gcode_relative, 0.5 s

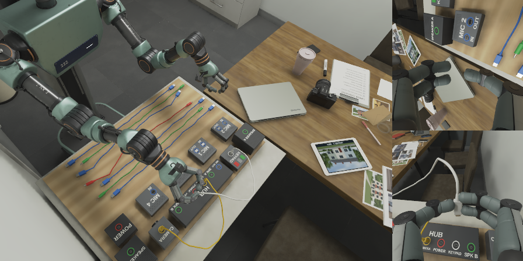R 867 -218 238, 90 0 -43, -1 -100 0, 6, tips 0 -12 129, 12 9 129, -12 12 130. L 688 237 175, 63 0 -78, -78 1 -63, 18, tips 0 18 129, 12 -17 130, -12 -17 130. Base. Camera 942 -467 1006, -23 48 -84, 84 54 8

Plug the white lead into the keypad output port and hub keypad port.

T1 G91 G1 X-0.4 Y7.5 Z-31.3 A-6.2 B-12.3 C15.5 S0.0
T2 G91 G1 X0.0 Y0.0 Z0.0 A0.0 B0.0 C0.0 S18.2
